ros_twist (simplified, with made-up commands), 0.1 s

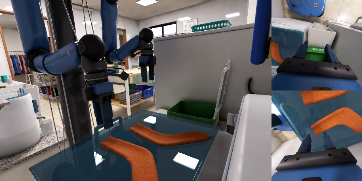R 425 -182 152, 9 -1 -100, 97 -20 9, 42. L 330 206 222, 1 0 -100, 0 100 0, 57. Base. Camera 766 -429 339, -62 75 -22, 78 63 -6

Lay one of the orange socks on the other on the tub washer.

right_twist: {linear: {x: -0.004, y: 0.008, z: -0.079}, angular: {x: -0.02, y: 0.08, z: 0.00}}
right_gripper: {position: 0.042}
left_twist: {linear: {x: 0.000, y: 0.000, z: 0.000}, angular: {x: 0.00, y: 0.00, z: 0.00}}
left_gripper: {position: 0.057}
cmd_vel: {linear: {x: 0.000, y: 0.000}, angular: {z: 0.00}}
